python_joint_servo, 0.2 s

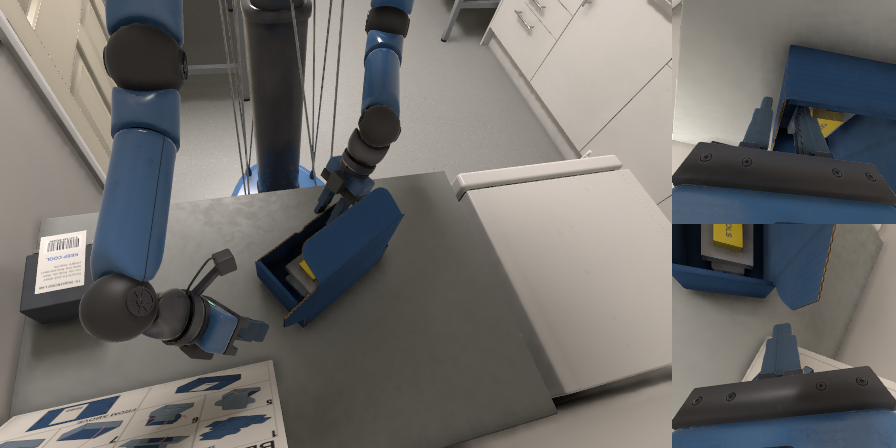R joints 12 45 38 39 -88 30, 675 -205 151, 7 62 -78, 70 53 48, 0. L joints -23 -2 98 18 -75 -43, 442 -14 67, 21 -42 -88, 90 43 1, 29. Torso joints 839. Base. Camera 846 -206 756, -46 25 -85, 29 95 12
right.servo_j([0.217, 0.783, 0.662, 0.672, -1.537, 0.529])
right.gripper.move(0.000)
left.servo_j([-0.407, -0.038, 1.711, 0.320, -1.303, -0.744])
left.gripper.move(0.029)
torso.move(0.839)
base.move(0.000, 0.000, 0.000)

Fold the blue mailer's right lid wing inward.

right.servo_j([0.198, 0.871, 0.473, 0.736, -1.418, 0.405])
left.servo_j([-0.407, -0.039, 1.713, 0.320, -1.303, -0.742])
left.gripper.move(0.000)
